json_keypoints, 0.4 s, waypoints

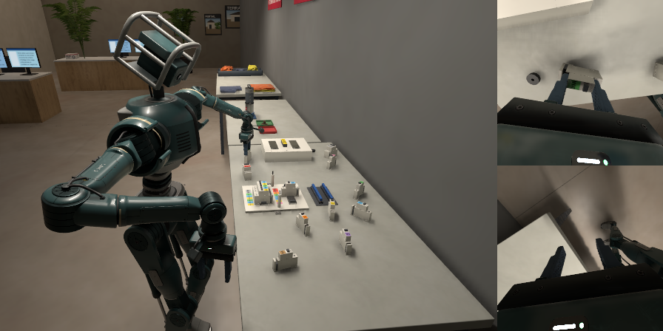R 330 -413 145, -1 -1 -100, -100 0 1, 58. L 215 649 59, 0 0 -100, -13 -99 0, 43. Base. Camera 534 -1012 752, -17 89 -42, 98 18 0
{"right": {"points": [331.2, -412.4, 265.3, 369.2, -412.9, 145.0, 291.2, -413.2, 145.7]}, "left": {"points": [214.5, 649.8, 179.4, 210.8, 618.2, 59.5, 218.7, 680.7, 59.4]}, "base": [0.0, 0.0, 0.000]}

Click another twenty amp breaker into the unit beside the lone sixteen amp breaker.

{"right": {"points": [331.4, -412.1, 265.5, 369.3, -412.6, 145.1, 291.4, -413.0, 145.8]}, "left": {"points": [222.2, 638.0, 250.8, 218.5, 612.1, 130.8, 226.8, 663.4, 130.7]}}
